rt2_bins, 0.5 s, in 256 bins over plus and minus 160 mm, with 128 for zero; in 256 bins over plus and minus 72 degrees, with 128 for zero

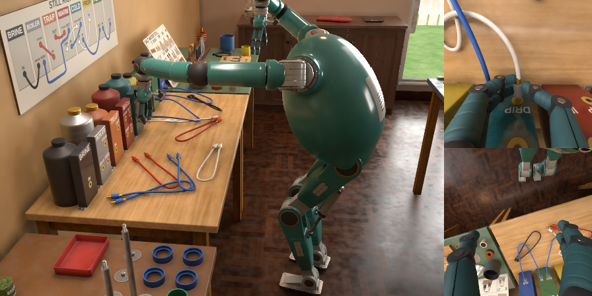R 327 -176 300, 0 0 -100, 0 100 0, 126, tips 0 -75 146, 12 74 147, -12 74 147. L 692 257 68, 5 2 -100, -21 98 1, 8, tips 0 13 144, 12 -10 146, -12 -13 147. Base. Camera -286 1756 821, 34 -82 -45, -93 -38 -2

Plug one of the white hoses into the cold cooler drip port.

0 128 128 128 128 128 128 0 128 128 128 128 128 128 128 128 128 132 129 128 129 127 129 255 128 122 124 128 132 124 128 133 124 128 128 128
